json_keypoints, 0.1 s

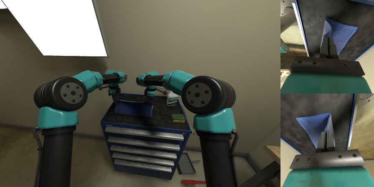R 657 -64 155, -1 -1 -100, -99 14 1, 4. L 693 218 153, -1 0 -100, 99 -15 -1, 3. Camera 60 2 567, 87 2 -50, 2 -100 0
{"right": {"points": [658.3, -62.9, 275.3, 669.0, -65.2, 155.2, 645.3, -61.8, 155.4]}, "left": {"points": [693.6, 218.5, 272.7, 704.3, 216.5, 152.6, 681.2, 220.0, 152.8]}}

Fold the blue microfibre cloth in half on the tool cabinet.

{"right": {"points": [693.5, -68.6, 250.9, 702.4, -70.7, 130.8, 682.6, -68.0, 131.0]}, "left": {"points": [728.1, 211.4, 249.0, 739.8, 209.4, 129.0, 715.5, 212.9, 129.0]}}
